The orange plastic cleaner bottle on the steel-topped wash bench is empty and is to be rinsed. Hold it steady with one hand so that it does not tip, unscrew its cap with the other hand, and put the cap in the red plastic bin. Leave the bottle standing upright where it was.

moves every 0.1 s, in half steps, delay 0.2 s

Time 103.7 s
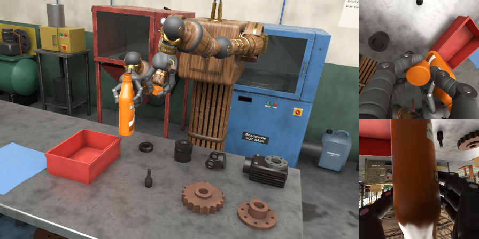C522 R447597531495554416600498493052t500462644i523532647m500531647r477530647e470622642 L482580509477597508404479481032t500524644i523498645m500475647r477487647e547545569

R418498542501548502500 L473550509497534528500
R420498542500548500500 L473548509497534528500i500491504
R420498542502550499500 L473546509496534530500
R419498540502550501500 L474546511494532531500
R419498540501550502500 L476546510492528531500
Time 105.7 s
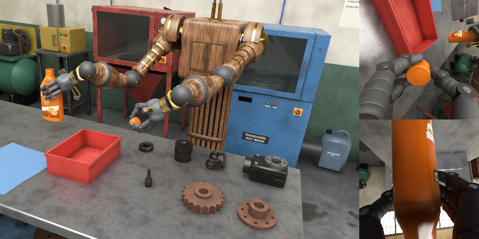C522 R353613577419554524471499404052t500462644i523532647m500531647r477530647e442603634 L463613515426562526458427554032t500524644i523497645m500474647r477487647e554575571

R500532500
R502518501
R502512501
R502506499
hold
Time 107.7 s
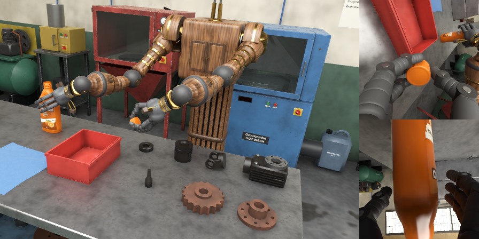C522 R354623576421554530464499407091t500444645i523553647m500553647r477553647e444603632 L463614515426562526458427554032t500525644i523497645m500475646r477488646e554575571

R571450473
R581444468
R582462458487500491500
R579488448475498482500
R572508442466496474500
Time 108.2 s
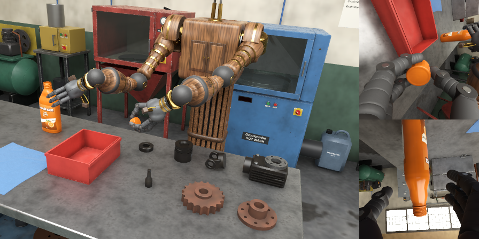C522 R374612568423557527464496407091t500445645i523553647m500554647r477554647e454605626 L463614515426562526458427554032t500525644i523497645m500475646r477488646e554575571

R566522437460496467500
R568522437459496463500
R576516435459496461500
R582508435460496459500
R587500438462494458500
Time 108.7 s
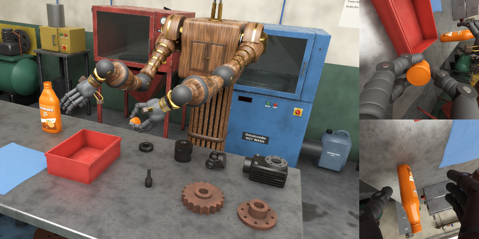C522 R395617550444583499463474411091t500445645i523553647m500554647r477554647e458604622 L463614515426562526458427554032t500525644i523497645m500475646r477488646e554575571

R591494443466494457500
R593486446468494457500
R595476452472494458500
R597470458474494457500
R596464464476492457500
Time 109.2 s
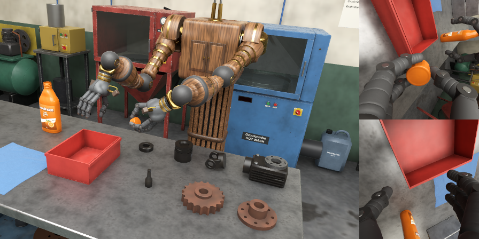C522 R421614533481593469454464419091t500445645i523553647m500554647r477554647e460603620 L463614515426562526458427554032t500525644i523497645m500475646r477488646e554575571

R596460471479490458500
R588456479482490461500
R579458485486490464500
R570460490489492468500
R559464495491492473500
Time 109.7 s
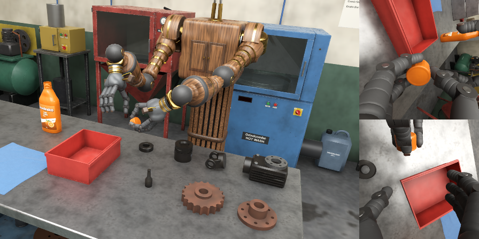C522 R447603525518586453448468421091t500445645i523553647m500554647r477554647e462602619 L463613515426562526458427554032t500525644i523497645m500475646r477488646e554575571

R535478499493494483500
R513492501
hold
Li500491504m500525490r500525487
hold
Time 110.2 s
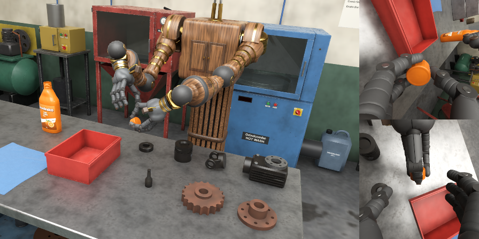C522 R456598525531581450447471420091t500445645i523553647m500554647r477554647e462602618 L463614515426562526458427554032t500525644i523497645m500475646r477488646e554575571

hold
Li500490502m500525489r500491500
Lr500488502
Li500487504r500487502
Lt500480491i500483505m500530488r500485502
Lt500482492i500483505r500485501
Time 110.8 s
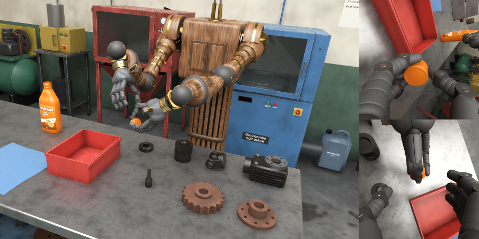C522 R456598525531581450447471420091t500445645i523553647m500554647r477554647e462602618 L463614515426562526458427554032t500520643i523493645m500470646r477477648e554575571

Li500483504m500532487r500488500
Li500487501r500489499
Li500490499r500489498
hold
hold
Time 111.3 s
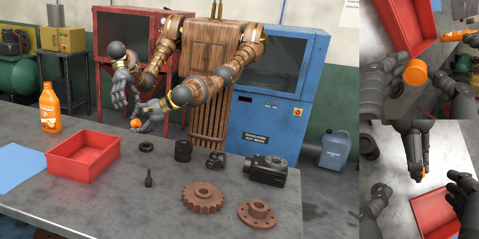C522 R456598525531581450447471420091t500445645i523553647m500554647r477554647e462602618 L463614515426562526458427554032t500520643i523470650m500470646r477459648e554575571

hold
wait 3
L498500501
hold
L500498500
hold
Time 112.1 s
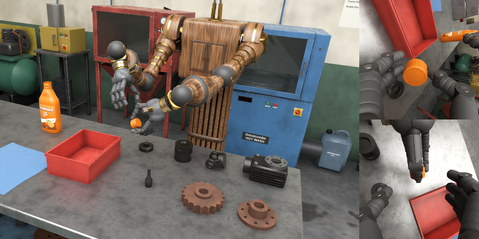C522 R456598525531581450447471420091t500445645i523553647m500554647r477554647e462602618 L463614515426562526458427554032t500520643i523467649m500470646r477454647e554574571

hold
R508516490t500505500i500496500m500496500r500497500
R515532479t500512500i500489500m500489500r500489500
R520542472i500488500m500488500
R521546470t500509500i500488500m500488500r500489500
R518544475i500488500m500488500r500489500
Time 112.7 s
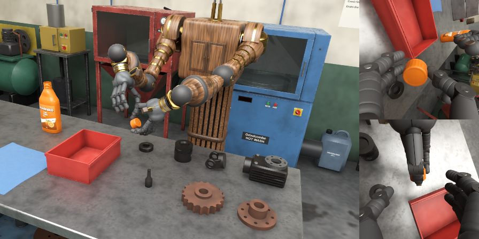C522 R458603522531581450447471420078t500451645i523547647m500547647r477548647e466603618 L463613515426562526458427554032t500520643i523467649m500470646r477454647e554574571

R515536479t500504500i500488500m500488500r500488500
R512526484t500506500i500488500m500488500r500488500
R510518489t500511500i500488500m500488500r500488500
R505510495t500512500i500489500m500489500r500487500
Rt500512500i500494500m500494500r500494500
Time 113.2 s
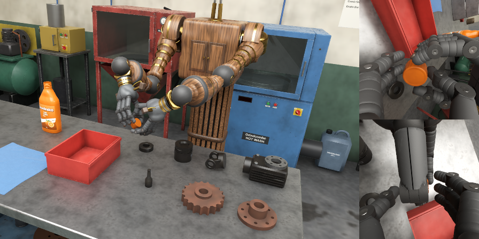C522 R462613515531581450447471420052t500459645i523529647m500530647r477531647e470604617 L463614515426562526458427554032t500520643i523467649m500470646r477454647e554574571

Rt500512500i500496500m500496500r500495500
Rt500501499i500499499m500498499r500499499
Rt500504498i500497499m500495498r500496499
Rt500510496i500494498m500491497r500494498
Rt500513496i500493498r500493498
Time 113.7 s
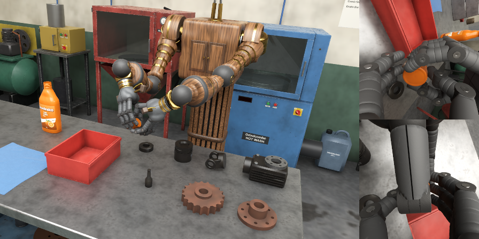C522 R462614515531581450447471420035t500470645i523520646m500523647r477521646e471604617 L463614515426562526458427554032t500520643i523467649m500470646r477454647e554574571

Rt500514496i500493498m500489497r500493498
Rm500488497 Lt500486494i500491499m500522492
Lt500495498i500497500m500509498
Ri500498500m500487497r500498500 L504498501t500501500i500501500m500499500r500499500
Lt500502500i500502500m500498500r500497500
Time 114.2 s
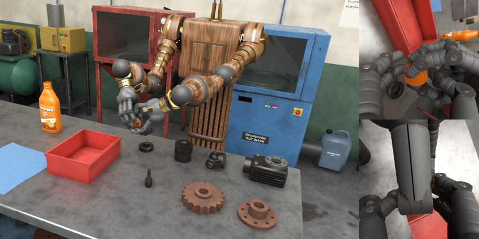C522 R462614515531581450447471420032t500473644i523512644m500523647r477513644e471604617 L463613515426562526458427554033t500521643i523463649m500470646r477454647e554574571

Rm500486497 L504498499t500503500i500499500m500497500r500496500
L511488495t500503500i500496500m500496500r500495500
Rt500512497i500499500m500484496r500499500 L522478490t500517501i500492498m500493500r500492500
L534470487i500495498r500496500
R498500501502502499500i500499500m500482495r500499500 L540466487t500513501i500499498r500500499
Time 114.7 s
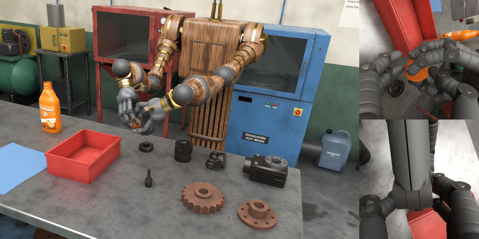C522 R462614515531581450447471420032t500475644i523511644m500525648r477511644e470604617 L465611513426562526458427554045t500527644i523461649m500465646r477448647e555576570

R479506499508512498500 L537470490r500504500
R454514498516522498500t500509498 L529476492m500499501r500506500
R431520497522532496500m500483495 L514488498r500506500
R415520498524542496500t500508498i500501500m500484495r500501500 Li500501500r500507500
R402520505528550497500t500508498 Lr500507500
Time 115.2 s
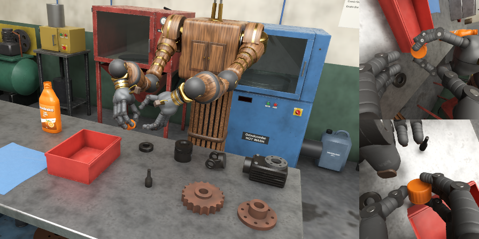C522 R453617514525585455434481427032t500474644i523510644m500524648r477510644e466600615 L474604511426562526458427554062t500540645i523460647m500461647r477452647e559580570

R396520513528552497500i500501501 L500498500r500507500
R401516518524550498500
R412510521522546498500 Lr500503500
R431506520516538500500
R448504516513528501500
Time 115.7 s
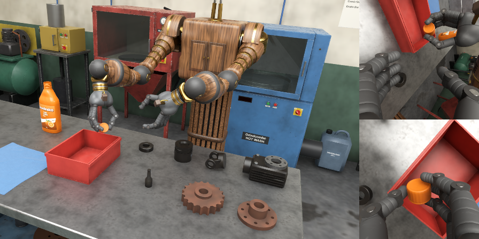C522 R426622518510594469407498462032t500474644i523511645m500524648r477511644e455588611 L474604511426562526458427554062t500540645i523461647m500461647r477460647e559579569

R471502510506516500500t500507499
Rr500501501
hold
Rt500508498m500486496
R502502499i500501500
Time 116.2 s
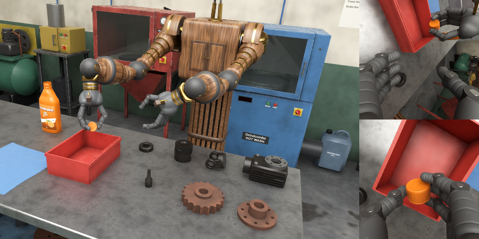C522 R418623520506596473403500475032t500473645i523511645m500523647r477512645e452585611 L474604511426562526458427554062t500540645i523461647m500461647r477460647e559579569

R501516496t500508498m500487497
R500532492t500507498
R499548488m500487496
R498562486
R499572490
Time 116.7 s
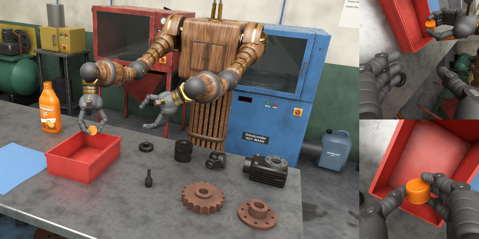C522 R418630518507596473403500475032t500472645i523512645m500523648r477513645e453584610 L474604511426562526458427554062t500540645i523461647m500461647r477460647e559579569

R502572493t500508498
R503564497t500509498m500487496
R504554501
R505540503
R505528503
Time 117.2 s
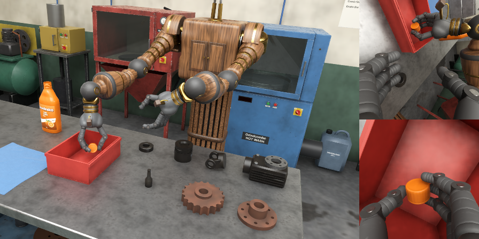C522 R419649516507596473403500475032t500472645i523512645m500523648r477512645e454582608 L474604511426562526458427554062t500540645i523461647m500461647r477460647e559579569

R502514501
hold
hold
hold
R500500500t500504499m500493498
R500502500t500501500m500499500
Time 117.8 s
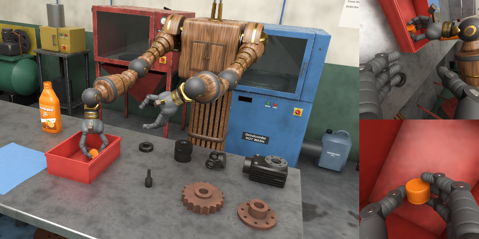C522 R419653517506596473403499475032t500472645i523512645m500523648r477512645e454582608 L474604511426562526458427554062t500540645i523461647m500461647r477460647e559579569

Rt500498500i500502500m500501500r500502500
Rt500497500i500503500m500502500r500503500
Rt500496500i500505500m500503500r500505500
R500496500t500492500i500513501m500508499r500513501
R500484500t500490500i500519501m500510499r500519501
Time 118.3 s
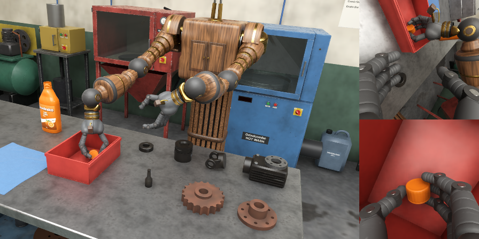C522 R419653517506596473403499475037t500470645i523514645m500525648r477514645e454581608 L474604511426562526458427554062t500540645i523461647m500461647r477460647e559579569

R498468499t500494500i500516501
R496454499t500499500
R496444501i500505500r500505500
R497432505
R498424509
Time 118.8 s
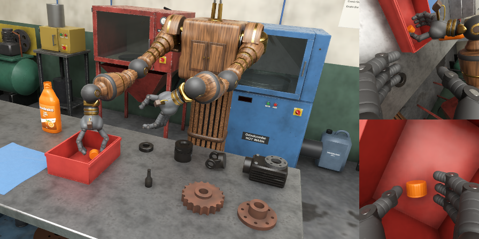C522 R418645516506596473403499475055t500462645i523533646m500535647r477533646e454583609 L474604511426562526458427554062t500540645i523461647m500461647r477460647e559579569

R499428513
R500438515
R502450514502500499500
R503462512
R502480506
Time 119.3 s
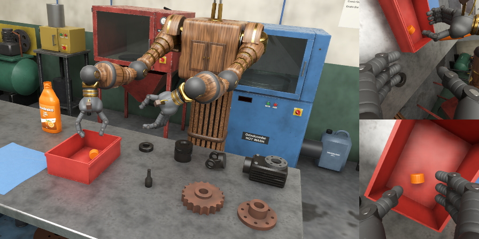C522 R418627519506596473403499475054t500463645i523535646m500535647r477535646e453585611 L474604511426562526458427554062t500540645i523461647m500461647r477460647e559579569

hold
hold
hold
hold
hold
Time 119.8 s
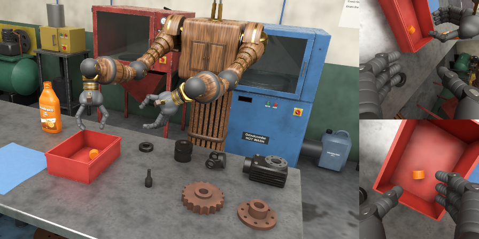C522 R418623520506596473403500475054t500463645i523535646m500535647r477535646e452585611 L474604511426562526458427554062t500540645i523461647m500461647r477460647e559579569

hold
hold
hold
hold
hold
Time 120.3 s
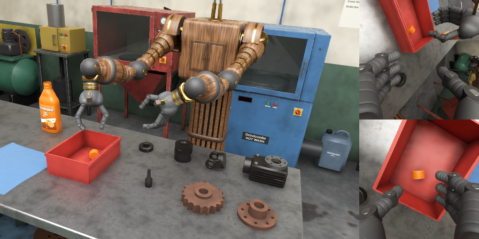C522 R418623520506596473403500475054t500463645i523535646m500535647r477535646e452585611 L474604511426562526458427554062t500540645i523461647m500461647r477460647e559579569

done
